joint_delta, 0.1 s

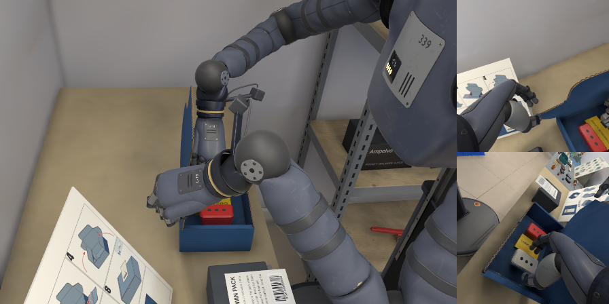R joints 39 46 -64 108 70 -66 -41, 408 -136 74, 2 -17 -98, -2 98 -18, 52, tips 15 14 124, 23 82 126, 6 79 125, -10 40 64, -22 39 58. L joints 13 14 -19 127 18 -91 41, 475 94 205, 2 -38 -92, -100 -6 0, 22, tips 15 -28 124, 24 -65 125, 6 -66 126, -10 -40 66, -21 -39 60. Torso joints 792. Base. Camera 457 594 723, -9 -78 -63, -100 4 8

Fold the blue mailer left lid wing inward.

R497527522552493503565477t500512500i500488500m500489500r500500502l500500500 L500500500500500500500501t500500500i500500500m500500500r499500500l500500500 B500500500
